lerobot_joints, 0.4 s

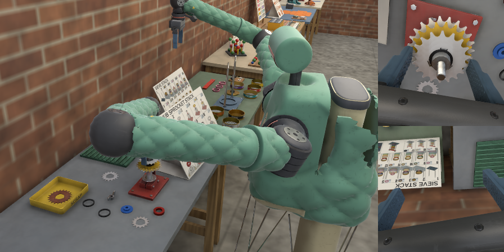R joints 143 77 -116 104 -73 112 -153, 609 -591 1260, 0 0 -100, 0 100 0, 110. L joints 111 37 -112 128 98 -73 78, 568 57 964, 0 0 -100, 17 99 0, 76. Torso joints 617. Base. Camera 188 1299 1738, 16 -88 -44, -98 -20 4
{"right_j1.pos": 142.5, "right_j2.pos": 77.4, "right_j3.pos": -115.8, "right_j4.pos": 103.7, "right_j5.pos": -73.3, "right_j6.pos": 112.1, "right_j7.pos": -153.1, "right_grip.pos": 100, "left_j1.pos": 111.0, "left_j2.pos": 36.6, "left_j3.pos": -111.5, "left_j4.pos": 128.2, "left_j5.pos": 97.9, "left_j6.pos": -73.0, "left_j7.pos": 77.5, "left_grip.pos": 69, "t1.pos": 616.5, "forward.pos": 0.0, "left.pos": 0.0, "turn_left.pos": 0.0}

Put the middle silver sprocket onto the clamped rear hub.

{"right_j1.pos": 142.5, "right_j2.pos": 77.4, "right_j3.pos": -115.8, "right_j4.pos": 103.7, "right_j5.pos": -73.3, "right_j6.pos": 112.1, "right_j7.pos": -153.1, "right_grip.pos": 100, "left_j1.pos": 110.5, "left_j2.pos": 36.5, "left_j3.pos": -111.8, "left_j4.pos": 128.2, "left_j5.pos": 97.3, "left_j6.pos": -72.7, "left_j7.pos": 77.7, "left_grip.pos": 61, "t1.pos": 616.5, "forward.pos": 0.0, "left.pos": 0.0, "turn_left.pos": 0.0}
